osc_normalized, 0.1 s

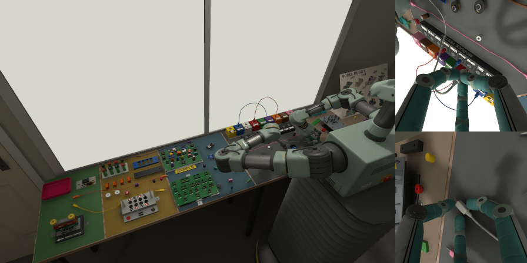R 427 -257 18, -29 -58 -76, 33 68 -65, 24, tips 0 -21 147, 18 8 146, -18 7 146. L 461 91 150, 53 -46 -71, -55 46 -70, 5, tips 0 8 143, 12 -4 145, -11 -3 145. Base. Camera -338 821 1099, 70 -25 -67, -35 -94 -2

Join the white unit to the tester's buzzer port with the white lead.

[0.000, 0.000, -0.003, 0.000, 0.000, 0.000, 0.89, 0.000, -0.011, -0.006, -0.006, 0.000, -0.010, -0.006, 0.001, -0.009, 0.000, 0.000, 0.000, 0.000, 0.000, 0.000, 1.00, 0.000, 0.000, 0.000, 0.000, 0.000, 0.000, 0.000, 0.000, 0.000, 0.000, 0.000, 0.000]
